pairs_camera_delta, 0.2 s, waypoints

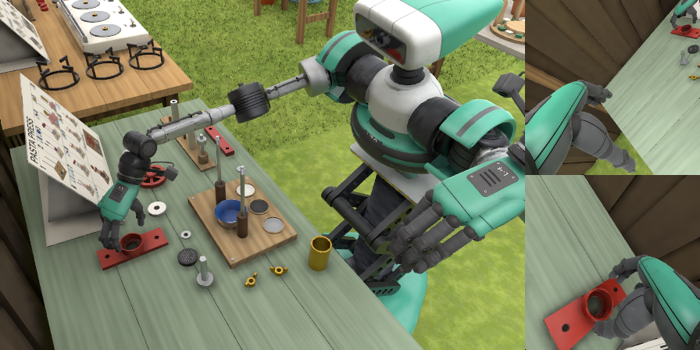R -322 142 979, -4 74 67, -49 57 -66, 72, tips 15 3 124, 24 90 125, 6 90 125, -10 40 66, -21 39 59. L 226 85 525, -3 74 67, 97 -13 19, 96, tips 15 12 123, 21 -106 124, 4 -106 125, -13 -107 122, -28 -104 102. Base. Camera 1592, 3 -74 -67

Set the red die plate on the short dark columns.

R: position x=-1 y=+13 z=+15 rotation rx=-0.2 ry=+0.3 rz=-0.1 grip=-7 thumb thumb_x=+0 thumb_y=+6 thumb_z=+0 index index_x=+0 index_y=-3 index_z=+0 middle middle_x=+0 middle_y=-2 middle_z=+0 ring ring_x=+0 ring_y=+0 ring_z=+0 little little_x=+0 little_y=+0 little_z=-1 | L: position x=+0 y=+0 z=+0 rotation rx=-0.4 ry=+0.1 rz=-0.1 | base forward=+0 left=+0 turn_left=+0.0
